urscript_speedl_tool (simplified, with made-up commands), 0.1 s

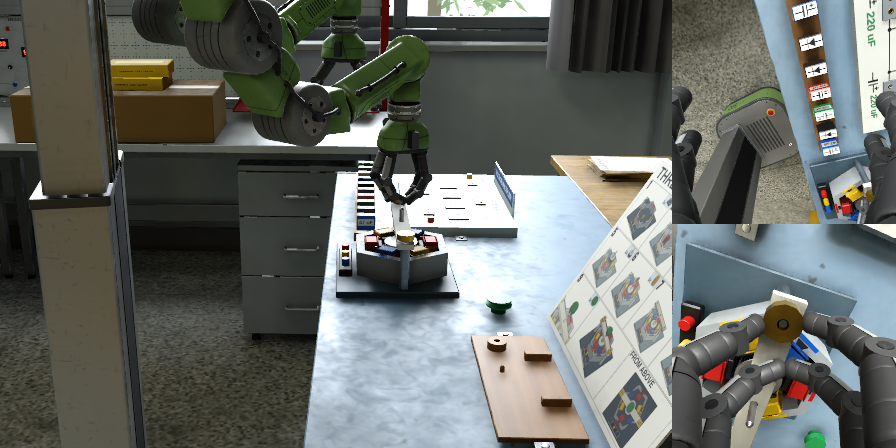R 125 454 1462, 0 100 0, 95 0 32, 24, tips 18 -20 146, 18 20 147, -18 6 143, -18 -6 142. L 17 333 1773, 0 100 0, 95 0 -32, 126, tips 18 74 147, 18 -74 147, -18 -74 147, -18 74 147. Base. Camera 574, 0 33 94, 100 0 0

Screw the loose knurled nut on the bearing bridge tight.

right: speedl(in_tool([-0.002, 0.003, 0.007, 0.00, 0.00, -0.31]), a=5)
right: rq_move(205)
right: set_thumb([0.000, 0.000, 0.000])
right: set_index([0.000, 0.000, 0.000])
right: set_middle([0.000, 0.000, 0.000])
right: set_ring([0.000, 0.000, 0.000])
left: speedl(in_tool([0.000, 0.000, 0.000, 0.00, 0.00, 0.00]), a=5)
left: rq_move(0)
left: set_thumb([0.000, 0.000, 0.000])
left: set_index([0.000, 0.000, 0.000])
left: set_middle([0.000, 0.000, 0.000])
left: set_ring([0.000, 0.000, 0.000])
set_base([0.000, 0.000, 0.00])
